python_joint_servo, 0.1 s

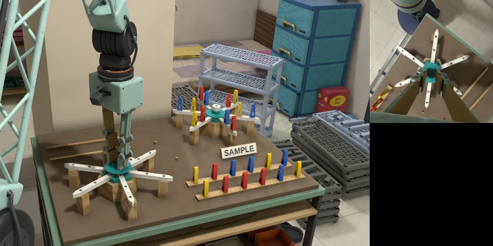R joints 38 23 130 0 27 -156, 460 -339 896, 0 0 -100, 88 47 0, 28. Torso joints 22. Base. Camera -568 -77 1538, 82 -36 -45, -39 -92 5
arm.servo_j([0.669, 0.398, 2.269, 0.003, 0.477, -2.728])
arm.gripper.move(0.028)
torso.move(0.022)
base.move(0.000, 0.000, 0.000)

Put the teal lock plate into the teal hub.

arm.servo_j([0.669, 0.405, 2.273, 0.003, 0.463, -2.728])
arm.gripper.move(0.000)
